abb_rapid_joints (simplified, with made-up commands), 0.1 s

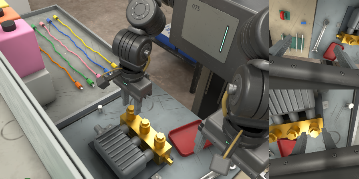R joints 134 -17 -132 84 -36 46 -169, 501 67 117, 0 0 -100, 12 -99 0, 39. L joints 144 36 -137 96 -78 40 137, 506 375 216, 0 0 -100, 0 -100 0, 110. Torso joints 623. Camera 785 457 650, -43 -58 -69, -81 59 2
T_ROB_R: MoveAbsJ [133.7,-16.9,-131.9,84.4,-35.8,46.1,-168.7], v10, fine, tool0;
T_ROB_R: g_MoveTo 39.1;
T_ROB_L: MoveAbsJ [144.4,36.4,-136.7,96.4,-77.5,39.8,136.6], v10, fine, tool0;
T_ROB_L: g_MoveTo 110.0;
Set_torso [622.7];

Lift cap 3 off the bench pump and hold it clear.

T_ROB_R: MoveAbsJ [131.9,-16.0,-129.0,83.5,-41.0,45.1,-154.0], v150, fine, tool0;
T_ROB_L: MoveAbsJ [144.3,36.3,-136.7,96.3,-77.5,39.9,136.6], v10, fine, tool0;
